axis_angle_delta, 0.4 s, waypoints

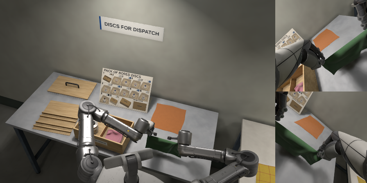R 568 -156 170, 0 0 -100, 100 6 0, 0, tips 17 44 135, 22 58 137, 6 55 136, -11 52 132. L 569 52 171, 0 0 -100, -100 8 0, 0, tips 18 -49 132, 24 -62 136, 6 -57 134, -11 -55 132. Base. Camera -464 -180 1539, 70 22 -68, 32 -95 2

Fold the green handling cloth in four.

right position: -0.5 5.8 -0.1; rotation: -0.47 -0.40 0.79 0.7; thumb: 0.3 3.0 -1.5; index: -0.1 -2.0 -0.8; middle: 0.0 -1.0 -0.5; ring: 0.0 0.0 0.0
left position: -0.4 6.0 -0.1; rotation: 0.17 0.05 -0.98 0.4; thumb: 0.2 -2.0 -1.0; index: -0.2 1.7 -0.7; middle: 0.0 0.5 -0.2; ring: 0.0 -0.1 0.0
base: 0.0 0.0 0.0
